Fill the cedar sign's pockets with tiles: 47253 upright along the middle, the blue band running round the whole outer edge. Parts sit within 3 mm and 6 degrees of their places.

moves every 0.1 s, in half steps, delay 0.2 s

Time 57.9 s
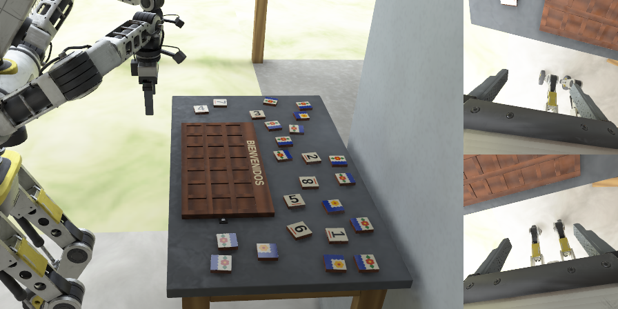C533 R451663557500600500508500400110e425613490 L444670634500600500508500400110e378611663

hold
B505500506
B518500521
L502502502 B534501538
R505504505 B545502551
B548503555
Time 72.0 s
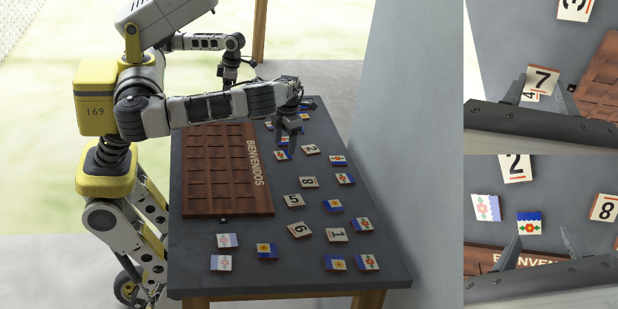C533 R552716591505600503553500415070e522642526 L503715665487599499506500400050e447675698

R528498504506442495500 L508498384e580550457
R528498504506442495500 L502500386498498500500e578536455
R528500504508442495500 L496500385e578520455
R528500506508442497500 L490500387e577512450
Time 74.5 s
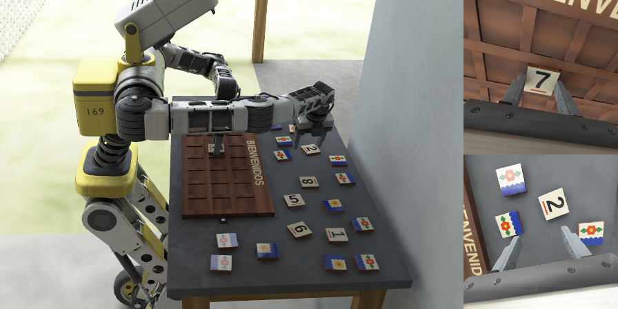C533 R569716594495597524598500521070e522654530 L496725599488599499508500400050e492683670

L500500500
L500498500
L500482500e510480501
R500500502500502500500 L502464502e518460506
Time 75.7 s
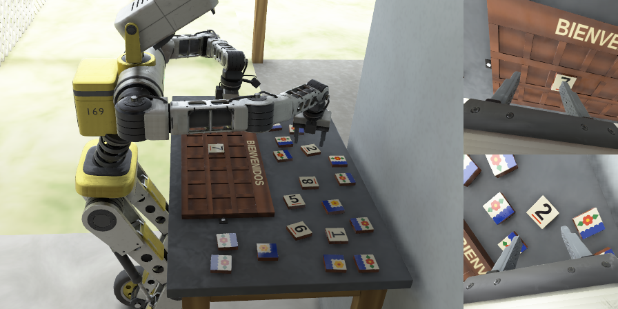C533 R572716601510596527594500467070e522653530 L505707622492600499508500400070e481666687

R512506529504574496500e491478539 L528468611503498494500
R512508527504572496500e488490545 L523468608503500492500
R510512523504564496500e486500545 L518470596
R508510521502554496500 L513474581500500496500
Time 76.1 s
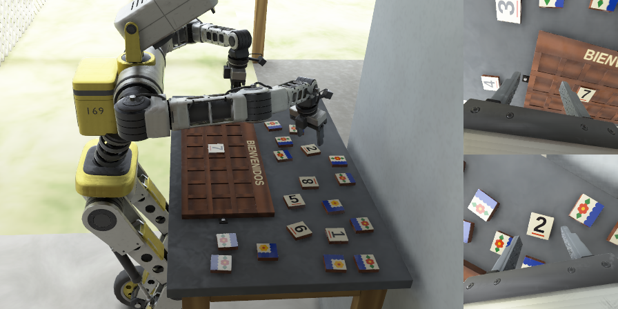C533 R574717607525595520562500422070e520650538 L511700646497600500509500400070e464660697

R505512514502540498500 L509482559500500496500
R503512508500528498500 L506488541
R504508504500514498500 L504494520502500498500
hold
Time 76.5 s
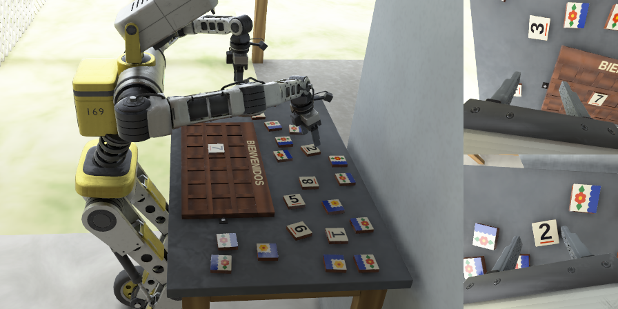C533 R575720610533594512534500406070e517652547 L513695660500600499509499400070e455657700

hold
hold
hold
R505502494
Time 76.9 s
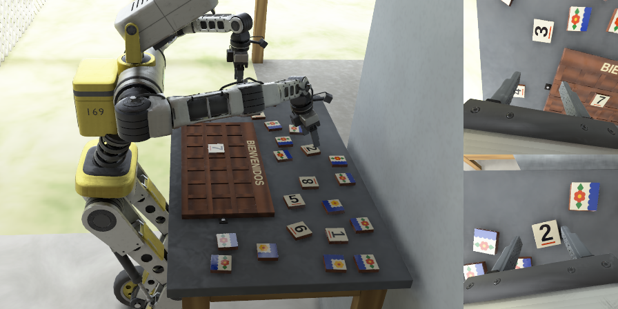C533 R576720610533594511533500405070e516652547 L514695661500600500509500400070e455657700

R509506489
R509516489
R507524493
R502528496
R500526500
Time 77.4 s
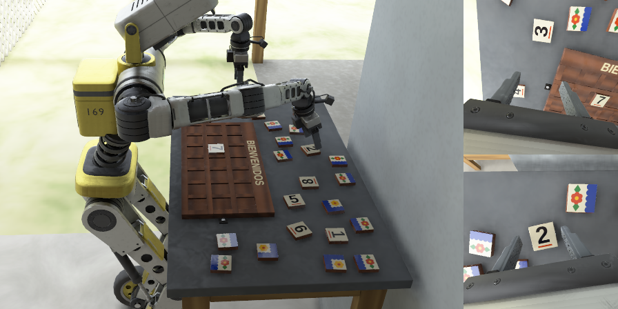C533 R577722608533594511533500405070e517654546 L513695661500600500509500400070e455657700

R500518500
R500512500500500500471
hold
hold
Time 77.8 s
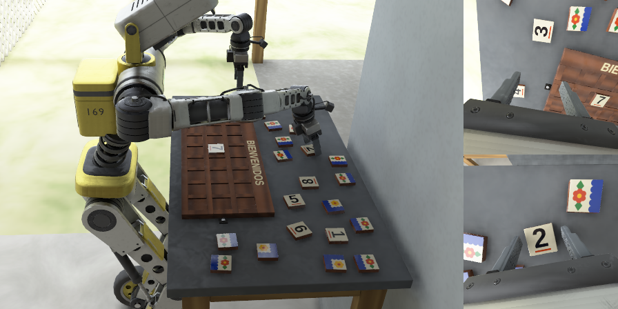C533 R577727608533594511533500406070e516657547 L513695661500600500509500400070e455657700

hold
R500496500
R500482500
R498466500 L502500500
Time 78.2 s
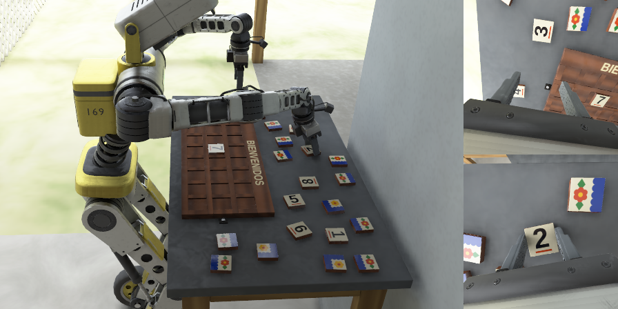C533 R577728608533594511533500406050e516657547 L513695661500600500509500400070e455657700

R482456494500502500500 L512504495500502500500
R461452487500504500500e516438457 L527510490
R438458478500506502500e511424447 L544516484500502500500
R416468473500508502500 L556522479500504500500
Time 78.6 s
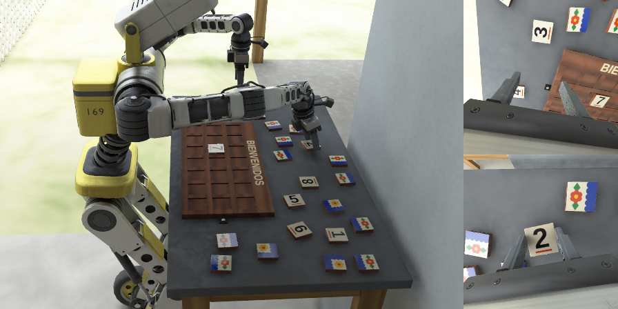C533 R575720607534593511532500405050e519648541 L516696660500600500508500400070e458657699

R399482465500510502500 L567526474500506500500
R387490460500510502500 L575528472500506500500
R381498460500510502500e491444469 L579528471500504498500
R381500462500510502500 L579528471500504498500
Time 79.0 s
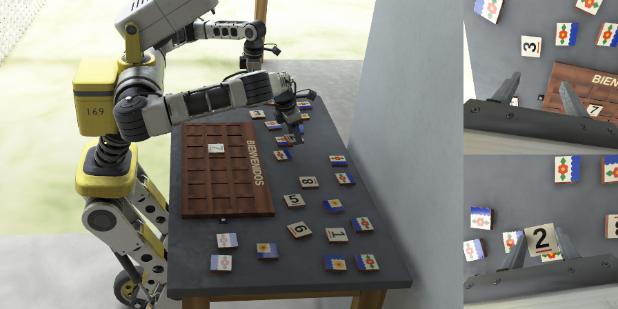C533 R555714601534594510526500403050e519634530 L529701655499600500505500400070e472662693

R381500462498512502500 L579530471500506500500e562510455
R383502460498512502500 L579530471500506498500e562504451
R383504460500510500500 L579532471500506498500
R383506462500510500500 L579534473500506498500
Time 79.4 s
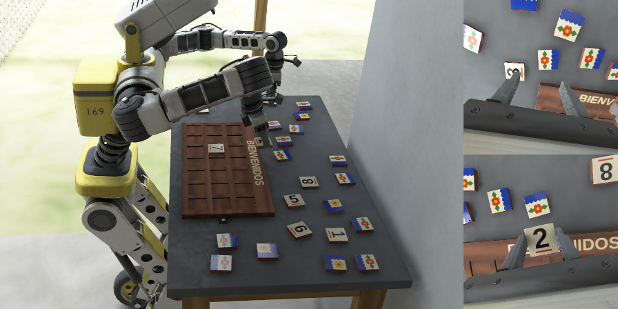C533 R529713592534594506518500402050e516624527 L546708649499600500501500400070e487664683

R396512467500510502500e492492525 L571536474500504498500
R414520472500508502500e493500534 L558538479500504498500
R435526480500506502500e495510536 L543536486
R455528486 L529530490500502498500
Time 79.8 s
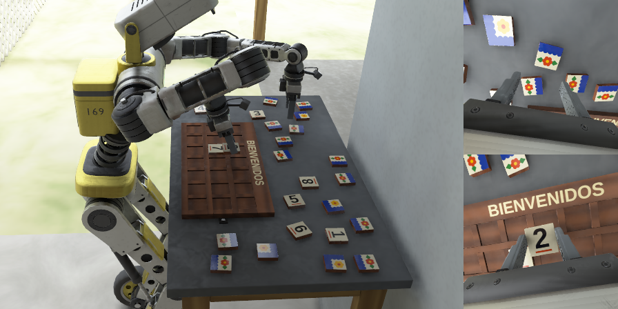C533 R505715584535594504511501401050e514621532 L562716643499600500497500400070e498667670

R477518492500502500500 L514516495
L504504498
L500500500500500500500
hold
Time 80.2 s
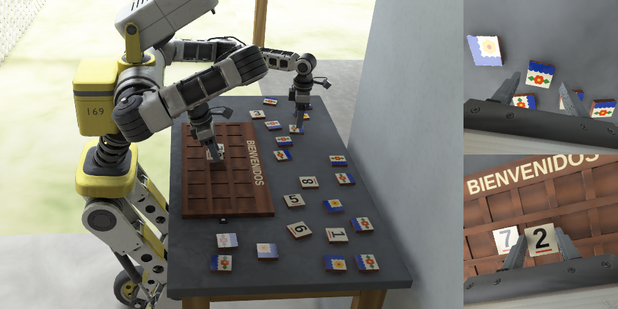C533 R497720581535594503508501400050e514624536 L568721641500600500496500400070e500668666

hold
R506502503
R510506503 L500502502
R508512503500498500500 L496514502
R502514502 L492528501
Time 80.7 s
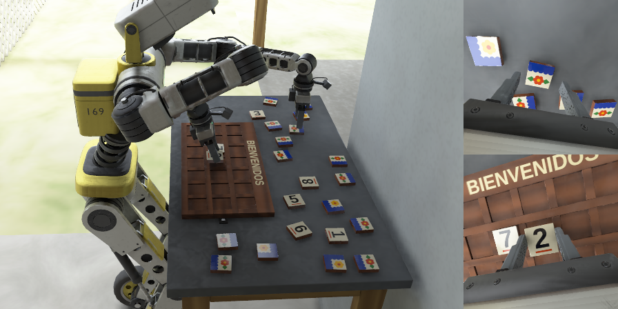C533 R498720582535594503508501400050e515624536 L568721641500600500496500400070e500668666

R500516500 L494534501
R500516500 L498530502
R500512500 L500520500
R498512500498500500510 L500512500500500500471
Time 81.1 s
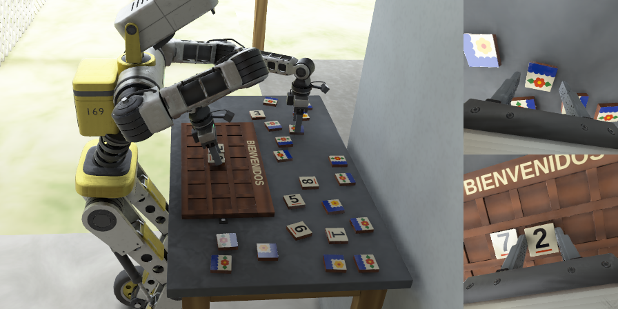C533 R499724582535594504509501400050e515626537 L566727641500600500496500400070e499671667

R500512500498500500508 L502506500
hold
hold
R502498500 L500496500
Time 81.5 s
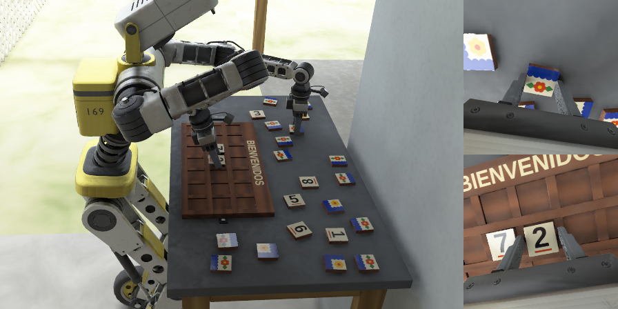C533 R498725582534594503509500400058e515627538 L567729641500600500496500400050e499672666

R502482500 L500482500
R502466498 L498468500
R512462495500490502500 L486460495
R527468492499476506512 L473460488500498500500
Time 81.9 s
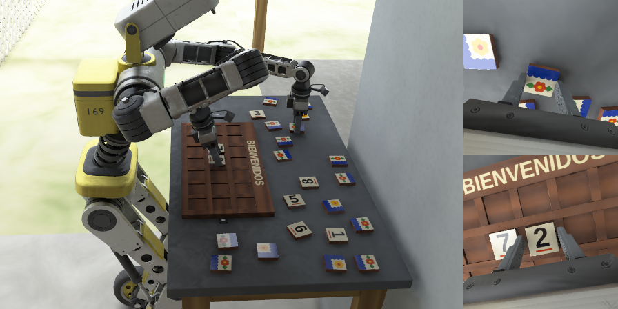C533 R499721582535594503509500400058e515625536 L566725641500600500496500400050e499670667

R543476488499460508500e500474426 L457462482500496500500
R556482481497450510500 L444468475500496500500
R563488473495444510500 L436480472500496502500e475494532
R565494466493440509500 L434488472500496502500
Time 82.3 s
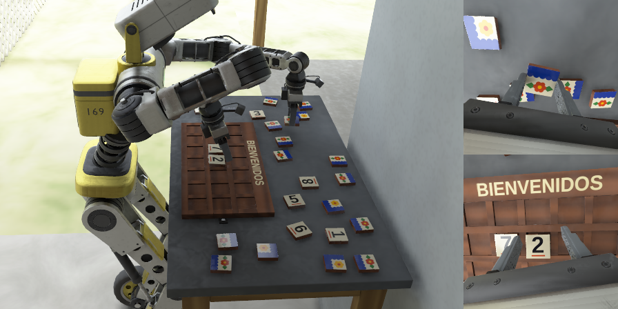C533 R508715579527596511536500407070e515620520 L557717637501600500498500400050e495669673

R568498460491438509500 L434494472500496502500
R568500456491438509500 L434498470500496502500
R569502450491438507500e503554418 L432500470498496500500
R571502442490436505500e505582416 L430500470498496500500
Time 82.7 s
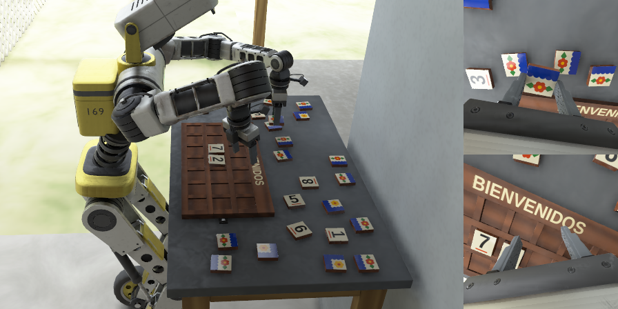C533 R523715570514598515574500432070e515622501 L543715631500600500501500400050e490669679

R574502432486432505500e500574434 L429502468500494502500
R579506423486430505500 L425504467500494502500
R580508417486428503500 L423508467500496502500
R573514422486434499500 L430512470500496502500
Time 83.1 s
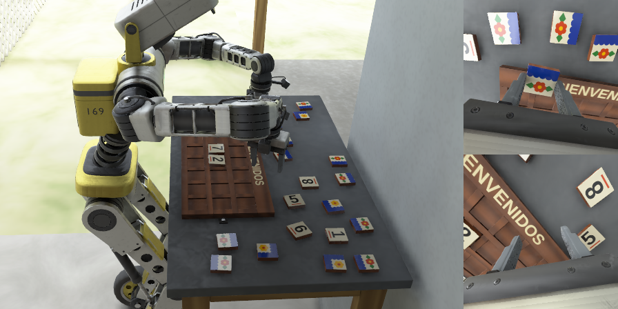C533 R539715555502600510597500476070e514636486 L527716624500600500505500400050e485671682

R562520431488446499500 L442518475500496500500
R547524448490460499500 L457520482
R531522465494472497500 L471518487500498502500
R516514481496484498500 L487512493
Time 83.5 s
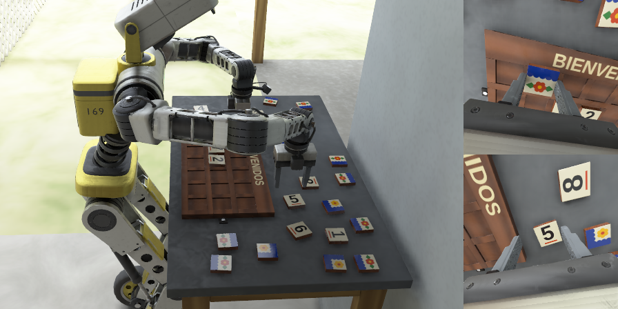C533 R553719540499600502599501517070e514641483 L514719618501600500507500400050e483674683

L496504498
hold
hold
L500500500
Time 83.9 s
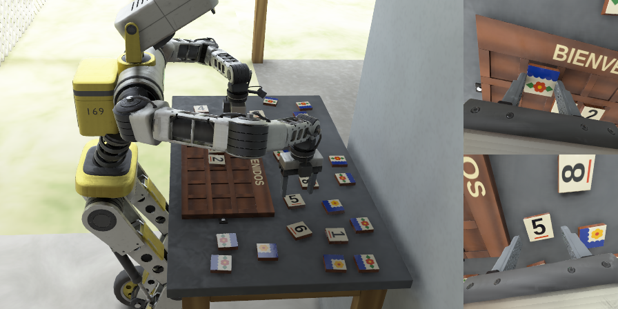C533 R555721538500600500597500524070e514642483 L512721617500600500508500400050e483675683

R500500502
R499502506
R497508512502502500500e503496508 L500502500
R497516512 L500510500
R497524510500502498500 L498520500
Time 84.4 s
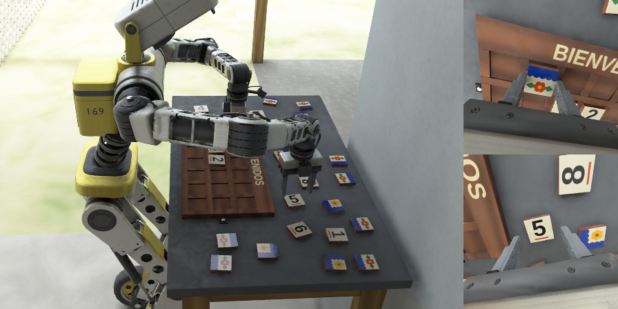C533 R555722539500600500597500523070e515642484 L512721617500600500508500400050e483675683

R498530504 L498520500
R498528502 L502516500
R500520500 L502512500
R500512500500500500471 L500508500500500500510
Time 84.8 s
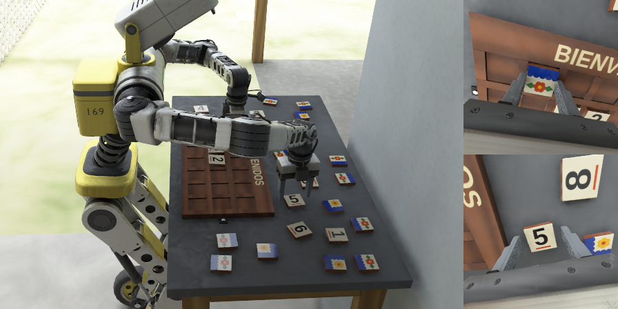C533 R554728540501600500597499522070e516645486 L512725617500600500508500400050e482677683

L500504500500500498508
hold
L500502500500500500500
R500496500 L500498500
